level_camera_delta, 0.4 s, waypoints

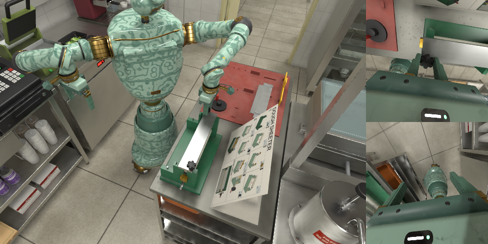R -415 640 673, 0 100 0, -86 0 51, 110. L 122 720 710, 0 100 1, -46 1 -89, 32. Base. Camera 1780, 1 75 66, 100 -1 0

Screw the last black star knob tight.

R500500500 L500501500500601501468 B500500500
